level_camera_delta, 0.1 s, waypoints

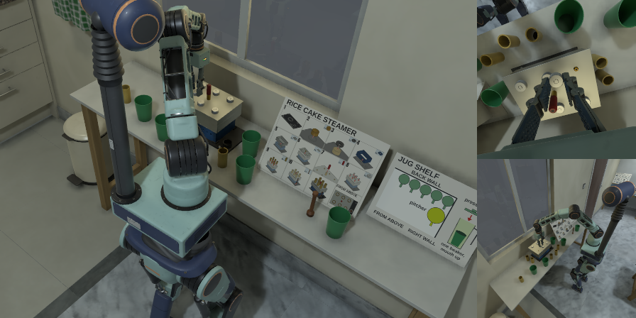R -97 1093 1537, 1 100 -1, -76 2 65, 28. Base. Camera 1308, 4 69 72, 100 -6 0

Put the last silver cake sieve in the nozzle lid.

R466508532501510501472 B500500500
